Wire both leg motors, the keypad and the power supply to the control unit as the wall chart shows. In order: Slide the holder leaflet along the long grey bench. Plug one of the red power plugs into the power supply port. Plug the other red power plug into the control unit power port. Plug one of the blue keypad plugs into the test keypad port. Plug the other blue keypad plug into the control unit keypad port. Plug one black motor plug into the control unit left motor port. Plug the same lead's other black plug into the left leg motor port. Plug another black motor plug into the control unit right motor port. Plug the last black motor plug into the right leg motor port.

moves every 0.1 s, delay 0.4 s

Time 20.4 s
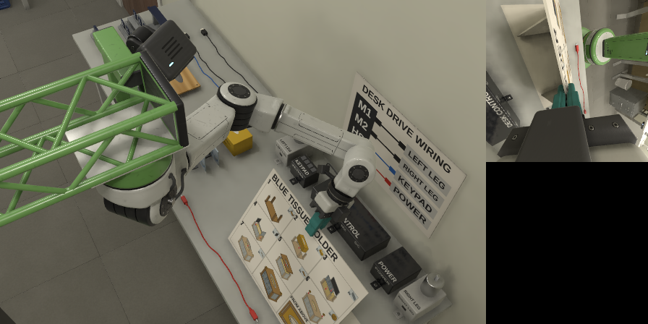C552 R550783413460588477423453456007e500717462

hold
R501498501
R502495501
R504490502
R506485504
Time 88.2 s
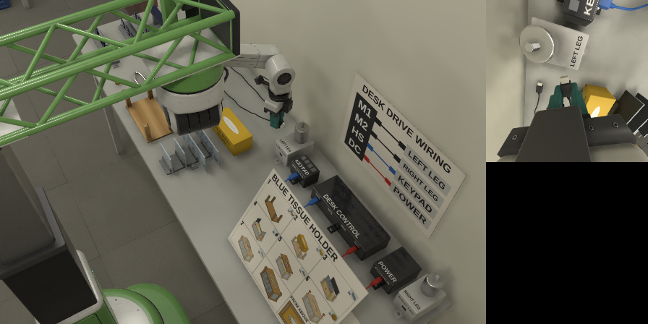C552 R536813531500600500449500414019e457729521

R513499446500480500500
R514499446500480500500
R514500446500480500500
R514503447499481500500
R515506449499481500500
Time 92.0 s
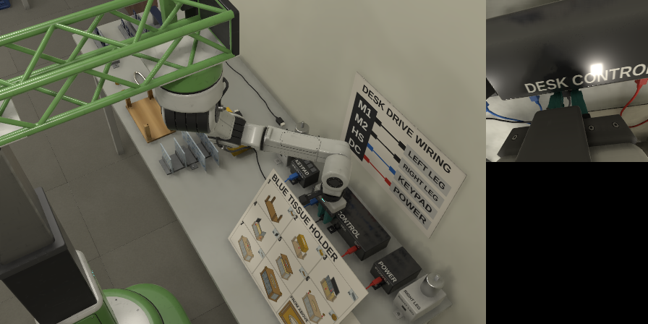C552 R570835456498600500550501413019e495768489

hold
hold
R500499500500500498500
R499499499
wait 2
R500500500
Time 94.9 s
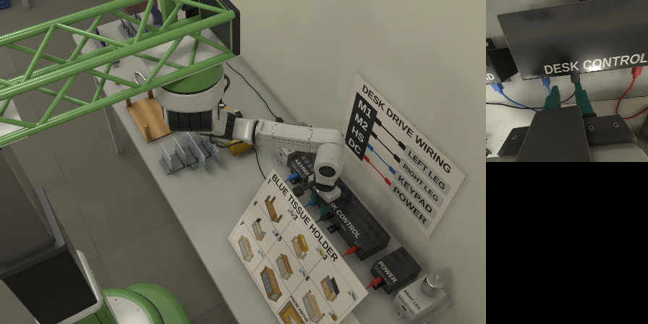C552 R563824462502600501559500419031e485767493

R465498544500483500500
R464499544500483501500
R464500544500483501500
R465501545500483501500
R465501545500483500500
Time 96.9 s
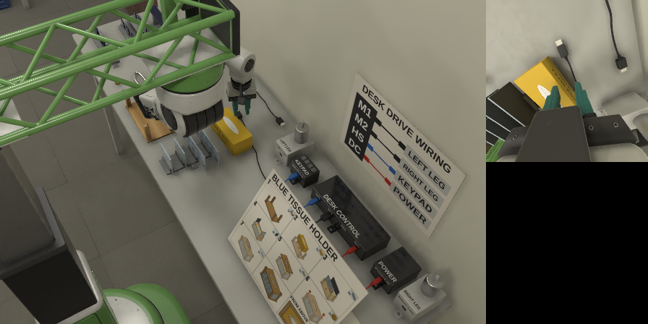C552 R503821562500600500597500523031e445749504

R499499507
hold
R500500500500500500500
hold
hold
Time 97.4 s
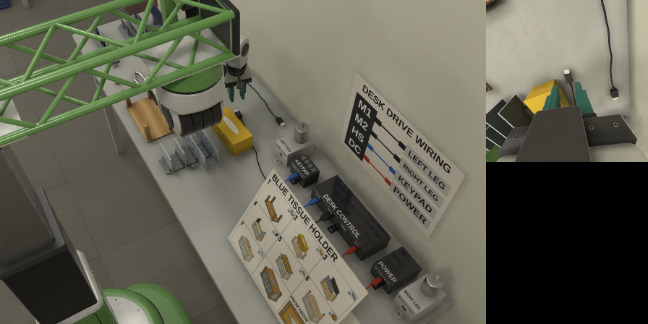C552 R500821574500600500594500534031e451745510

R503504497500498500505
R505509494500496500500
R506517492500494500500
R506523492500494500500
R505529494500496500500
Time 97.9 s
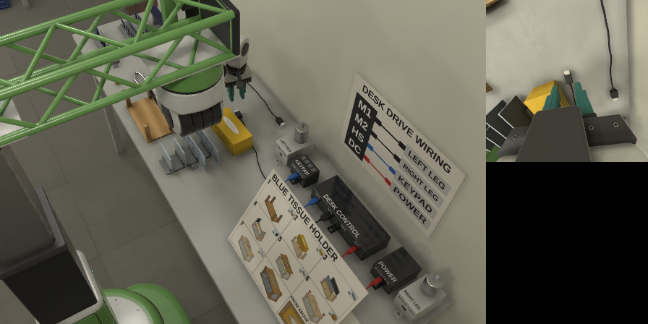C552 R501822573500600500593500536031e451746509

R502530497
R500527499e511504500
R500522500
R500514500
R501508500
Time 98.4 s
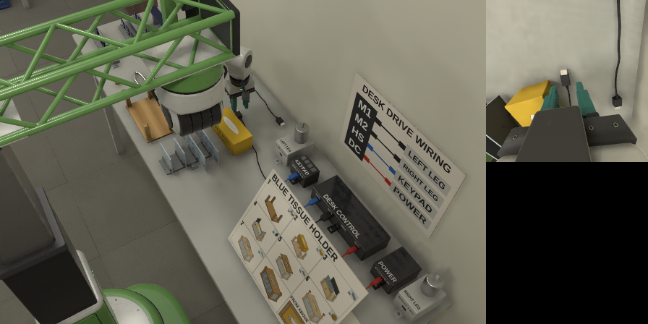C552 R503836571500600500591500542036e456751507

R500503500
hold
hold
R500499500500499500464
hold
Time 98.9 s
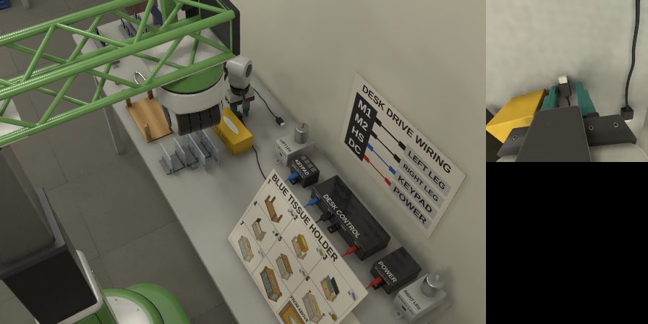C552 R503841571500600500591500542036e460752507

R500500500
hold
hold
hold
hold
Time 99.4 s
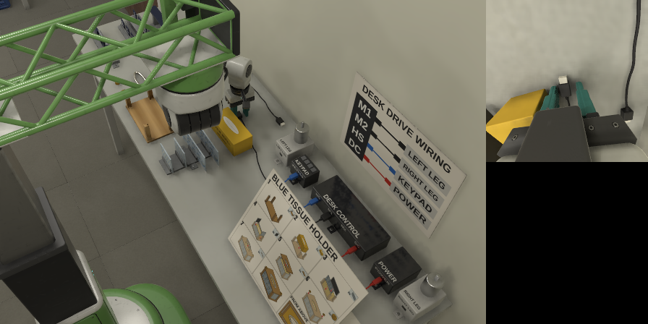C552 R503841571500600500590500543036e460752507

hold
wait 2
R499495500
R499491498500501500500
R501485494500503500500
R504480489500506500500
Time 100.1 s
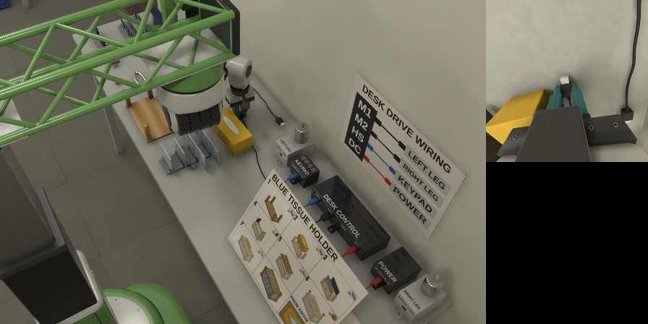C552 R503841571500600500590500543019e460752507

R509476482500511500500
R514475474500516500500
R520475467500521500500e484498496
R524476462500525500500e488497498
R525477460499526501500e492496500
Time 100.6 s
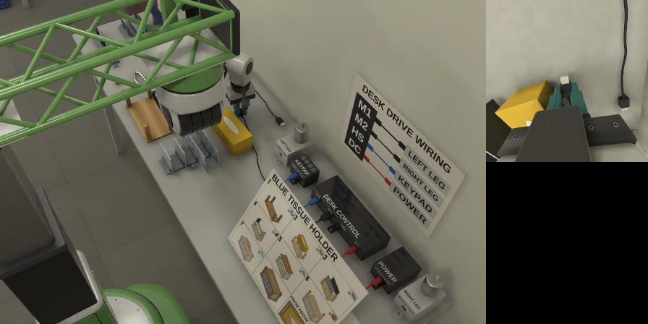C552 R505833566500600500594500534019e453752505

R526477460499526500500e495496502
R524479461500526500500e497495503
R521482461500526500500e498495503
R514491461499526500500
R505502461499526500500
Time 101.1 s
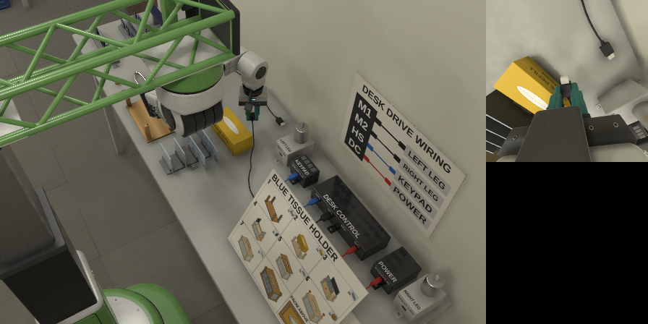C552 R518819545500600501599500487019e447751504

R496513463500526500500
R492521465500526500500
R496525469500525500500
R505525474500524500500
R515522481500522500500
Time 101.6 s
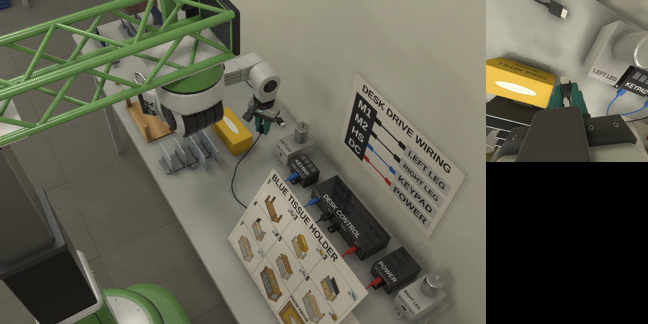C552 R522818527501600501585500447019e443750502

R521519487500518500500
R520516493500512500500e520503508
R515513498500507500500e516502505
R509509501e509502502
R504506501
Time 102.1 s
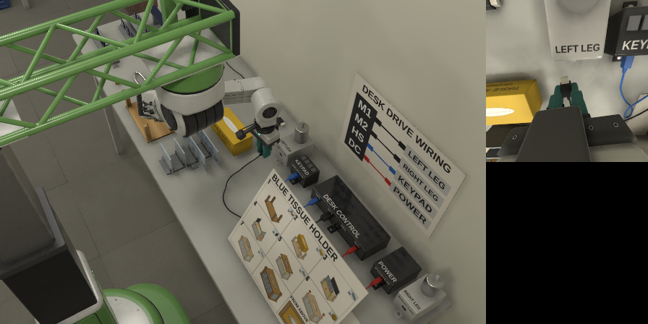C552 R526831515501600501556500417019e446752501

hold
hold
hold
R501499501
hold
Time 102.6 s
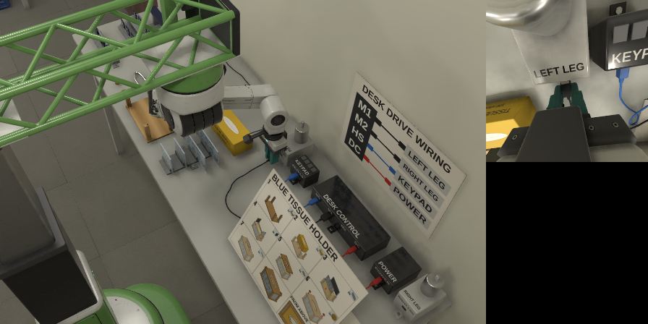C552 R531835514501600501551500414019e451753503

R502500502
R504500503
R506500503
R505500502
R505499503
R505499503500500499500
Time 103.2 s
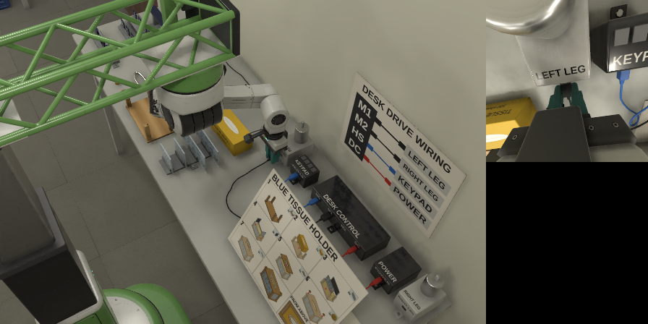C552 R532835515501600501551500414019e452753503

R506499504
R507499504
R508499505
R508499505
R507499504
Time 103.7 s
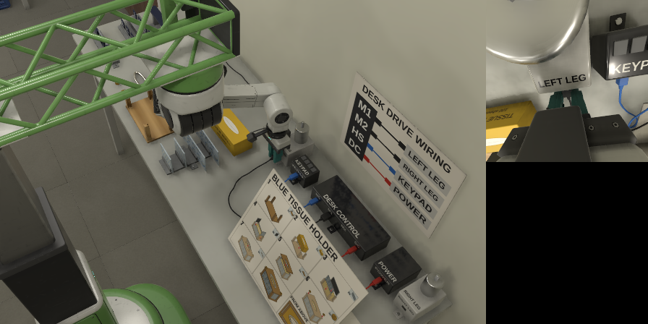C552 R534835516501600500551500414019e454754504

R508499505
R509499506
R500500500501500499500
R500500500501500498500
hold
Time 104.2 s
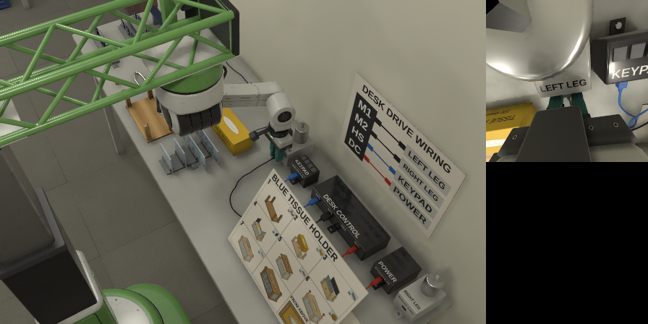C552 R535835517499600499550500414019e457753505

hold
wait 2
R500499500501500498500
R499499499
hold
hold
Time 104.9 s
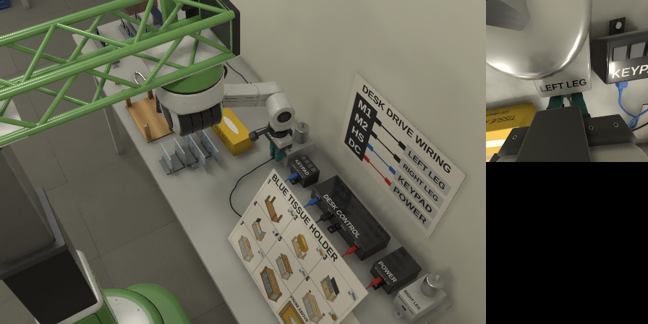C552 R535835517500600500550500414019e456754505

R500499500
hold
hold
hold
R500500500500500500512
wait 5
R499498499
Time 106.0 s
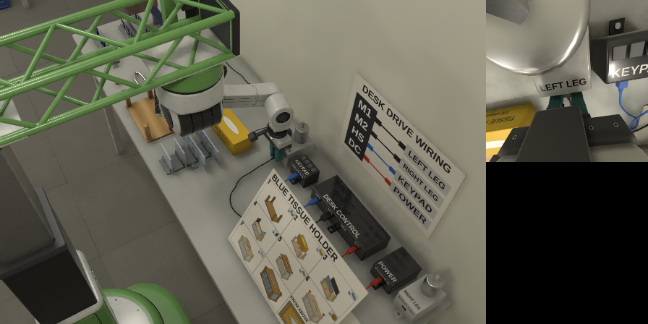C552 R535836517502600501550500413019e455754504

R498494499
R497489499
R497483501500502500500
R498479504500506500507
R498478511500512500500
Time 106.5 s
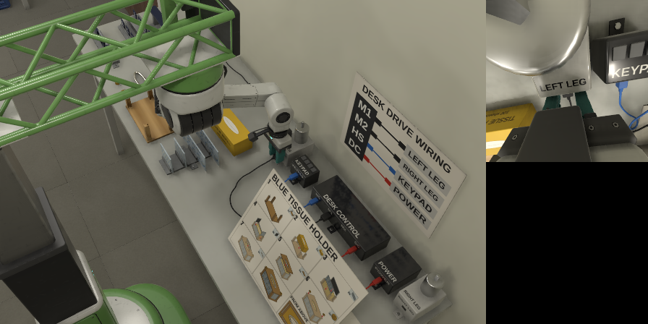C552 R535835517502600501550500413031e454754504

R499480517500518501500
R500484524500524501500
R501487529500529500500
R501489531500531500500
R501491532500532500500
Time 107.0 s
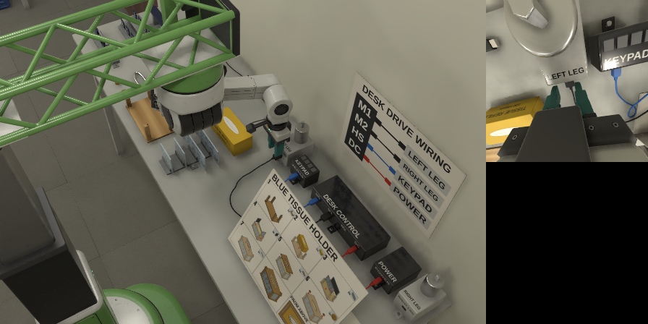C552 R533826520502600501539500408031e452747509

R503495533500532500500
R505499533500532500500
R508503533500532500500e521487512
R509505533501532500500
R510507534501533500500
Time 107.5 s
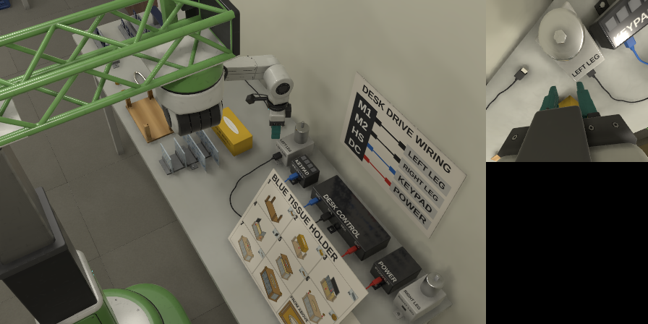C552 R534820535501600500486500401038e457737517

R511508532501531500500
R510507529501527500500
R507506523501522500500
R505504516501516500500
R503502509501509500500
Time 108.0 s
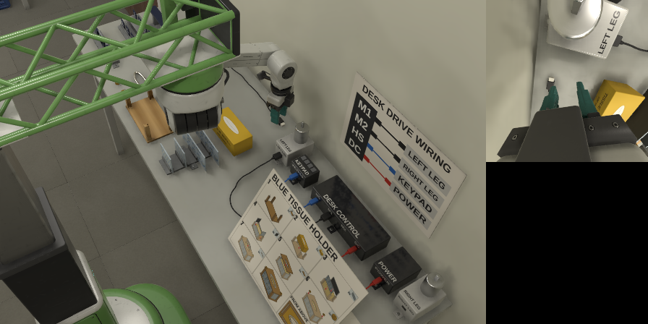C552 R539823555500600500430500429038e470733521

R501501504500504500500
hold
hold
hold
R498505502
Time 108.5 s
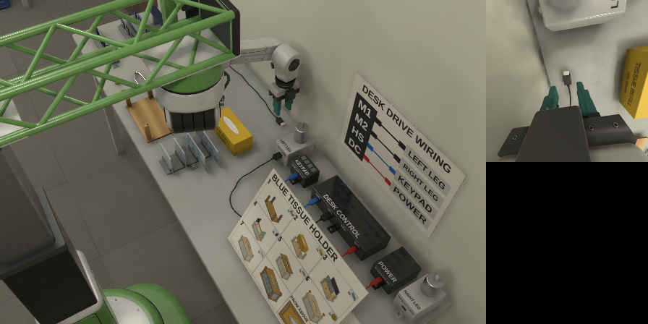C552 R541825562500600500414500448038e477733522

R497512504
R497522505500501500500
R497528505
R497529502
R498525501
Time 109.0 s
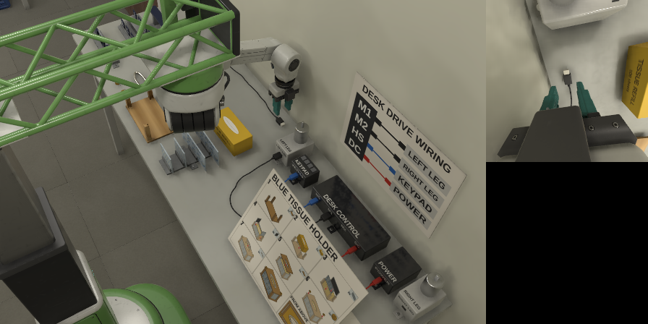C552 R541827563500600500414500449038e478735521

R500517500
R500510500
hold
hold
hold
